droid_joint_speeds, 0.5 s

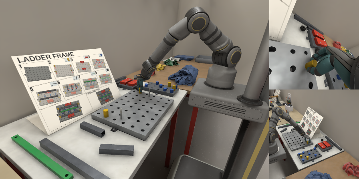R joints -51 48 -33 108 -36 23 107, 503 76 25, 1 -3 -100, 71 -71 2, 17, tips 12 23 104, 20 53 105, 5 54 106. Torso joints 593. Base. Camera 89 883 388, 46 -81 -37, -86 -50 3

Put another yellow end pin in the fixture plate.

[-0.01, 0.00, 0.00, 0.01, 0.00, 0.00, 0.00, 0.55, 0.000, -0.026, 0.002, 0.001, 0.022, 0.002, 0.000, 0.026, 0.000, 0.000, 0.000, 0.000, 0.000]
